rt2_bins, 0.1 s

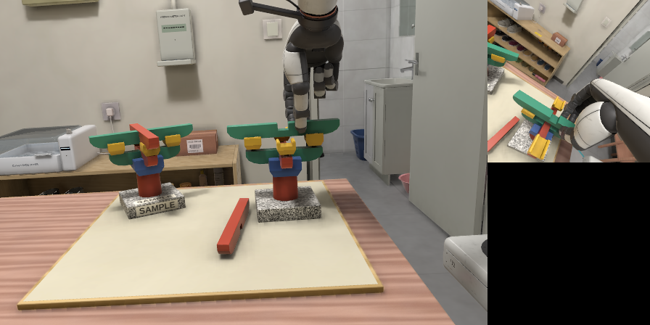R 506 -36 189, 2 -2 -100, -4 -100 2, 14, tips 21 49 176, 33 83 178, 9 84 177, -14 61 80, -31 60 72. Base. Camera 611 768 324, 1 -97 -25, -100 1 -6

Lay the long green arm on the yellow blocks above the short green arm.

0 128 128 127 128 128 128 255 128 125 130 128 130 129 128 129 129 128 128 128 128 128 128 128 128 128
